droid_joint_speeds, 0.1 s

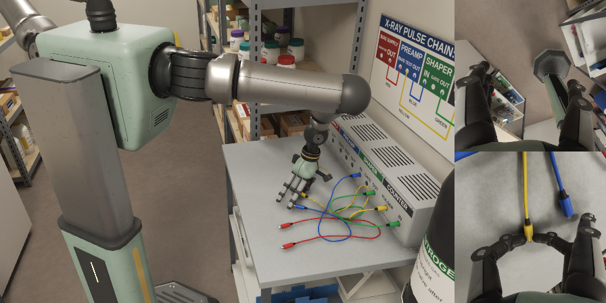R joints 73 70 -108 99 -61 -1 -45, 382 -410 5, -13 12 -98, -94 30 16, 8, tips 0 -15 129, 23 87 141, 0 10 131, -23 87 141. L joints -12 123 19 134 -69 26 -123, 373 357 327, 0 0 -100, 0 -100 0, 126, tips 0 76 145, 23 -74 147, 0 -74 147, -23 -74 147. Torso joints 803. Camera -592 -688 819, 73 42 -54, 47 -88 -4

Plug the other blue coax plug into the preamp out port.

[0.00, 0.00, 0.00, 0.00, 0.00, 0.00, 0.00, 0.93, 0.000, 0.000, 0.000, 0.000, 0.000, 0.000, 0.000, 0.000, 0.000, 0.000, 0.000, 0.000, 0.00, 0.00, 0.00, 0.00, 0.00, 0.00, 0.00, 0.00, 0.000, 0.000, 0.000, 0.000, 0.000, 0.000, 0.000, 0.000, 0.000, 0.000, 0.000, 0.000, 0.000]
